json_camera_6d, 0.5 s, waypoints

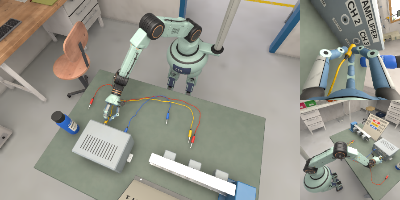R -254 111 1033, -32 95 -4, -90 -32 -30, 11, tips 0 -15 146, 11 6 145, -8 9 145. Base. Camera 1005, -7 -49 -87
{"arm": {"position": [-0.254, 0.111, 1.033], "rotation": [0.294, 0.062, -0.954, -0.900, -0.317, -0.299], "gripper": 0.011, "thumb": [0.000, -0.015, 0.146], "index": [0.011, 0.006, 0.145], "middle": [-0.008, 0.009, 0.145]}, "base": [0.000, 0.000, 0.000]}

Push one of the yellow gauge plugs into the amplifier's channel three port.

{"arm": {"position": [-0.259, 0.120, 1.027], "rotation": [0.290, 0.069, -0.954, -0.903, -0.311, -0.297], "gripper": 0.000, "thumb": [0.001, 0.000, 0.138], "index": [-0.007, -0.004, 0.133], "middle": [0.003, -0.008, 0.135]}, "base": [0.000, 0.000, 0.000]}
